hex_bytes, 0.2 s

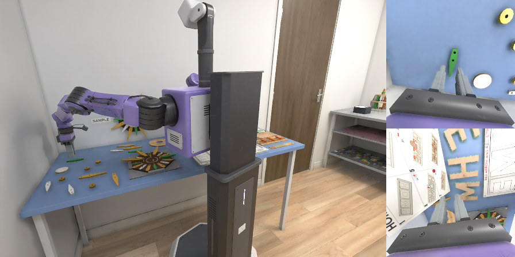R 0 258 1177, 0 100 0, 39 0 -92, 21. L -677 412 917, 0 100 0, 38 0 -93, 27. Base. Camera 455, -1 29 96, 100 2 0

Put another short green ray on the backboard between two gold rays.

800800800800800800C6D7FE806821800800800B77800800800
